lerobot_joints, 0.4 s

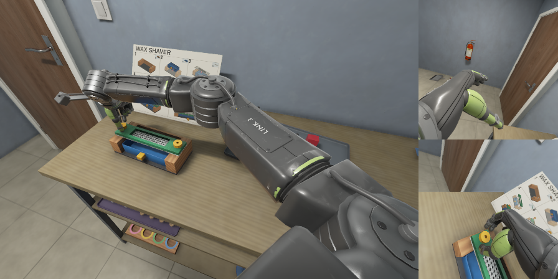R joints 92 8 -95 50 61 -70 65, 695 -80 102, 0 -1 -100, 96 -29 1, 41, tips 15 19 124, 23 75 126, 6 75 125, -10 40 66, -22 39 59. L joints 128 60 -73 120 62 -98 123, 462 260 493, 78 -35 -52, -51 -84 -19, 96, tips 15 12 123, 21 -106 124, 4 -106 125, -13 -107 122, -28 -104 102. Torso joints 361. Base. Head -35 43. Camera 91 -45 514, 60 -41 -69, -57 -82 0
{"right_j1.pos": 92.1, "right_j2.pos": 8.1, "right_j3.pos": -95.1, "right_j4.pos": 50.2, "right_j5.pos": 60.9, "right_j6.pos": -69.8, "right_j7.pos": 65.4, "right_grip.pos": 43, "right_thumb_x.pos": 15.1, "right_thumb_y.pos": 18.7, "right_thumb_z.pos": 124.2, "right_index_x.pos": 23.5, "right_index_y.pos": 74.9, "right_index_z.pos": 125.8, "right_middle_x.pos": 6.4, "right_middle_y.pos": 75.1, "right_middle_z.pos": 125.2, "right_ring_x.pos": -9.8, "right_ring_y.pos": 40.4, "right_ring_z.pos": 65.9, "right_little_x.pos": -21.5, "right_little_y.pos": 38.8, "right_little_z.pos": 59.3, "left_j1.pos": 127.8, "left_j2.pos": 59.9, "left_j3.pos": -73.4, "left_j4.pos": 120.4, "left_j5.pos": 61.9, "left_j6.pos": -98.1, "left_j7.pos": 123.1, "left_grip.pos": 100, "left_thumb_x.pos": 15.1, "left_thumb_y.pos": 12.0, "left_thumb_z.pos": 123.1, "left_index_x.pos": 21.1, "left_index_y.pos": -105.7, "left_index_z.pos": 124.2, "left_middle_x.pos": 4.0, "left_middle_y.pos": -106.2, "left_middle_z.pos": 125.3, "left_ring_x.pos": -12.6, "left_ring_y.pos": -106.9, "left_ring_z.pos": 121.5, "left_little_x.pos": -28.2, "left_little_y.pos": -104.4, "left_little_z.pos": 102.2, "t1.pos": 360.6, "forward.pos": 0.0, "left.pos": 0.0, "turn_left.pos": 0.0, "pan.pos": -34.7, "tilt.pos": 43.4}

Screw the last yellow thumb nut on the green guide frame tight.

{"right_j1.pos": 90.6, "right_j2.pos": 13.1, "right_j3.pos": -91.8, "right_j4.pos": 53.8, "right_j5.pos": 64.9, "right_j6.pos": -61.8, "right_j7.pos": 47.4, "right_grip.pos": 43, "right_thumb_x.pos": 15.2, "right_thumb_y.pos": 18.1, "right_thumb_z.pos": 124.3, "right_index_x.pos": 23.4, "right_index_y.pos": 75.6, "right_index_z.pos": 125.3, "right_middle_x.pos": 6.5, "right_middle_y.pos": 75.0, "right_middle_z.pos": 125.3, "right_ring_x.pos": -9.9, "right_ring_y.pos": 40.3, "right_ring_z.pos": 65.7, "right_little_x.pos": -21.3, "right_little_y.pos": 38.7, "right_little_z.pos": 59.3, "left_j1.pos": 127.8, "left_j2.pos": 59.9, "left_j3.pos": -73.4, "left_j4.pos": 120.4, "left_j5.pos": 61.9, "left_j6.pos": -98.1, "left_j7.pos": 123.1, "left_grip.pos": 100, "left_thumb_x.pos": 15.1, "left_thumb_y.pos": 12.0, "left_thumb_z.pos": 123.1, "left_index_x.pos": 21.1, "left_index_y.pos": -105.7, "left_index_z.pos": 124.2, "left_middle_x.pos": 4.0, "left_middle_y.pos": -106.2, "left_middle_z.pos": 125.3, "left_ring_x.pos": -12.6, "left_ring_y.pos": -106.9, "left_ring_z.pos": 121.5, "left_little_x.pos": -28.2, "left_little_y.pos": -104.4, "left_little_z.pos": 102.2, "t1.pos": 360.6, "forward.pos": 0.1, "left.pos": 0.0, "turn_left.pos": 0.0, "pan.pos": -34.7, "tilt.pos": 43.4}
